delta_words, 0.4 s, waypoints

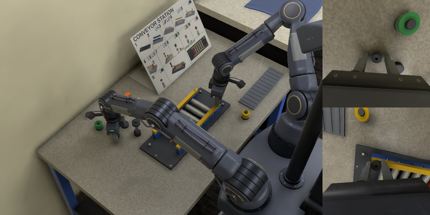R 201 1358 1149, 0 100 0, -37 0 -93, 25. L -238 1432 1032, 0 100 0, 3 0 100, 44. Base. Camera 1447, -3 77 64, 100 3 0

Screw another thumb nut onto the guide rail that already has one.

R down 1 tipaway 0 close 25 L away 1 close 40 B500500500
